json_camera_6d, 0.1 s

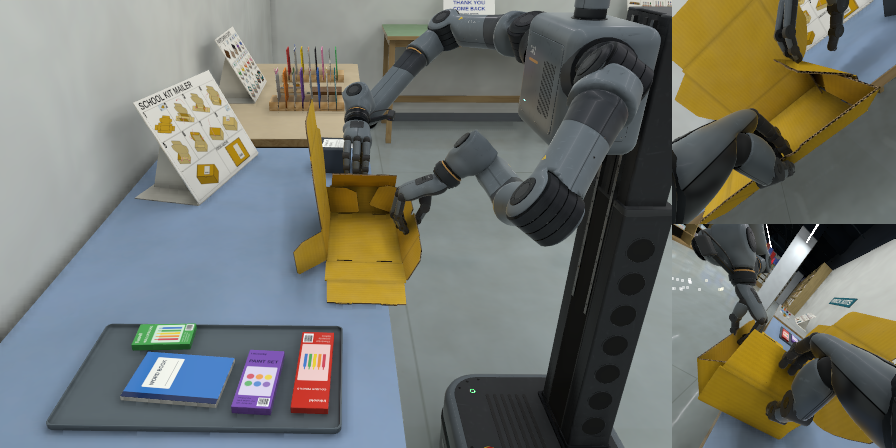R 62 -128 1405, -3 100 7, -8 7 -99, 52, tips 17 13 123, 27 81 125, 6 81 125, -16 81 121. L 163 0 1296, -11 89 45, 99 12 1, 2, tips 17 -36 123, 24 -54 124, 6 -54 124, -13 -52 122. Base. Camera 1470, 0 -90 -44
{"right": {"position": [0.062, -0.128, 1.405], "rotation": [0.997, 0.035, -0.074, -0.076, 0.070, -0.995], "gripper": 0.052, "thumb": [0.017, 0.013, 0.123], "index": [0.027, 0.081, 0.125], "middle": [0.006, 0.081, 0.125], "ring": [-0.016, 0.081, 0.121]}, "left": {"position": [0.163, 0.000, 1.296], "rotation": [0.042, -0.448, 0.893, 0.993, 0.118, 0.012], "gripper": 0.002, "thumb": [0.017, -0.036, 0.123], "index": [0.024, -0.054, 0.124], "middle": [0.006, -0.054, 0.124], "ring": [-0.013, -0.052, 0.122]}, "base": [0.000, 0.000, 0.000]}

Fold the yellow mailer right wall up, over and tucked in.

{"right": {"position": [0.062, -0.127, 1.405], "rotation": [0.997, 0.036, -0.074, -0.076, 0.073, -0.994], "gripper": 0.051, "thumb": [0.017, 0.013, 0.123], "index": [0.027, 0.081, 0.125], "middle": [0.006, 0.081, 0.125], "ring": [-0.015, 0.082, 0.121]}, "left": {"position": [0.163, 0.000, 1.296], "rotation": [0.042, -0.448, 0.893, 0.993, 0.117, 0.012], "gripper": 0.000, "thumb": [0.020, -0.063, 0.111], "index": [0.023, -0.041, 0.118], "middle": [0.006, -0.047, 0.120], "ring": [-0.013, -0.046, 0.119]}, "base": [0.000, 0.000, 0.000]}
